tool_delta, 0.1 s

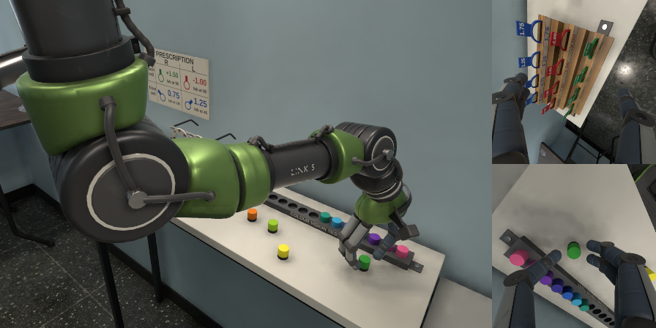R 236 439 464, -3 100 -1, -95 -3 -29, 36, tips 0 -27 146, 12 26 147, -12 26 147. L -349 372 801, 21 88 43, -39 48 -78, 126, tips 0 75 145, 12 -74 147, -12 -74 147. Base. Camera 472, 2 48 88, 100 -3 0

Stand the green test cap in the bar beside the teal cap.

R500501479500500500499t500500500i500500500m500500500 L500500500500500500500 B500500500
